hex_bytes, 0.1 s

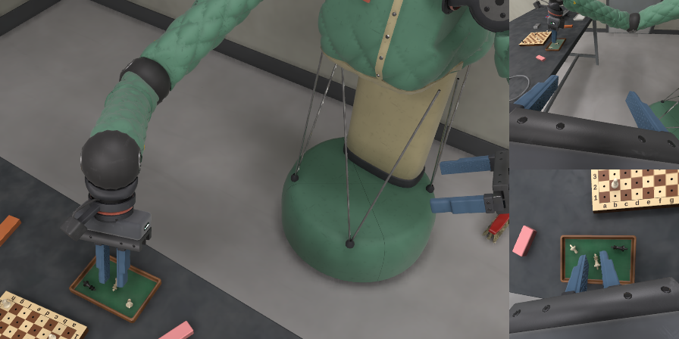R -229 767 453, -9 91 -40, -97 0 24, 20. L 293 629 531, -87 43 25, 40 29 87, 110. Camera 804, 0 74 67, 100 0 0

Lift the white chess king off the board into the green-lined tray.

80E7FE7277FC84C7FB73F801800801800800800000
